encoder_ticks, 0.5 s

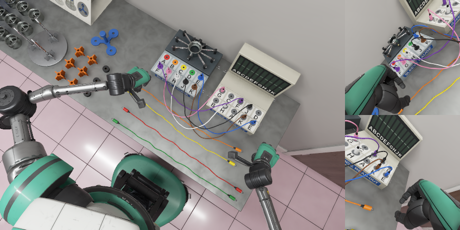R joints 103 75 -114 118 46 -57 62, 495 -316 962, 3 -11 -99, 100 -8 4, 9, tips 15 29 124, 16 64 125, 7 43 75, -10 40 66, -22 39 59. L joints 64 65 -67 118 53 -71 42, 477 225 970, -8 10 -99, -98 18 9, 8, tips 15 -30 124, 15 -64 125, 7 -43 74, -10 -40 66, -22 -39 59. Torso joints 310. Base. Camera 275 -58 1877, 18 12 -98, 54 -84 0
3217,2899,752,3386,2574,1399,2752,9,15,29,124,16,64,125,7,43,75,-10,40,66,-22,39,59,2779,2788,1282,3394,2653,1242,2526,8,15,-30,124,15,-64,125,7,-43,74,-10,-40,66,-22,-39,59,310,0,0,2048

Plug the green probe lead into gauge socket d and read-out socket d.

3127,2943,685,3577,2299,1165,2809,9,16,30,124,15,65,125,7,43,75,-10,40,66,-21,39,59,2704,2820,1169,3597,2339,1024,2668,8,15,-30,124,15,-64,125,7,-43,73,-10,-40,66,-21,-39,59,312,0,0,2048
